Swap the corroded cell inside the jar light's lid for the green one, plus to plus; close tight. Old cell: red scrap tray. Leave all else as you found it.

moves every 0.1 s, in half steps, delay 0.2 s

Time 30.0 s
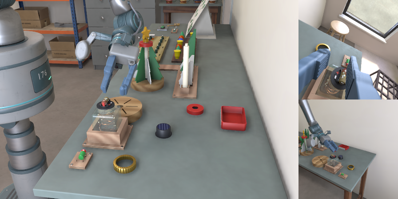C527 R467587432475550417404478516036e444468495

R491502500
hold
hold
R501504498502498501484
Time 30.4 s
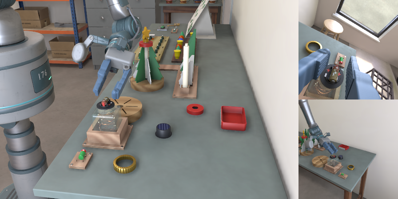C527 R465588432472548417405476519036e445470494

R503512497504496502500
R505516498503496499500
R504516500
R502514501
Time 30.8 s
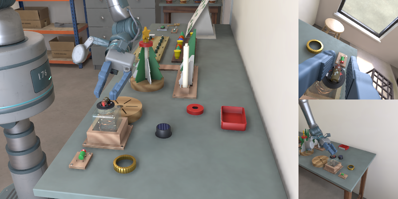C527 R466591431473549417404475516020e446472494

R499512502
R499508502
R500506500
R500506500
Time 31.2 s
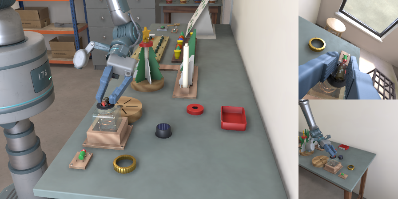C527 R466594431474549417404476516019e447474493

R502506501500500500490
R500506500502500501490
R500506500502500501481
hold
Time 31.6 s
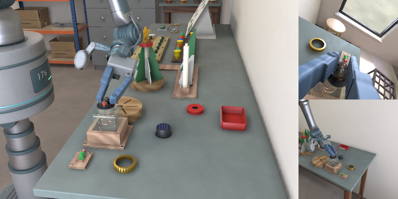C527 R467594431473549417404476517019e448475493

hold
hold
hold
hold
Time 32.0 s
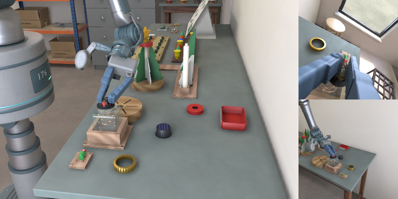C527 R467594431473548417405476517012e448475493

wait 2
R495502496
R495500491
R494498489
R495496487
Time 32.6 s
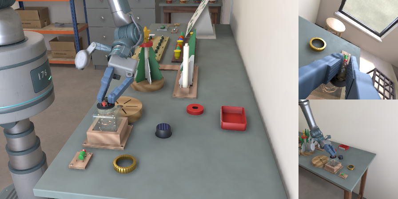C527 R467594431473549417404476517011e448475493

R493492490
R495488491
R494484493
R496480494
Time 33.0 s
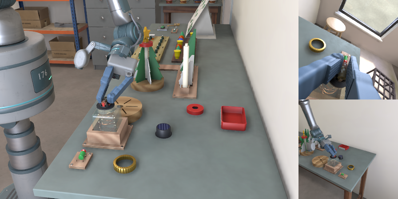C527 R467593430473550417404476516011e447473493

R496478494
R495480496
R496486498
hold
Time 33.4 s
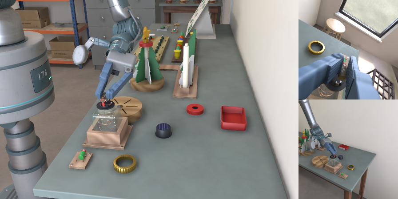C527 R466589429473549417404476516010e445471493

hold
hold
R518494504500492500500
R542492508501482498500
R575492515503470497500
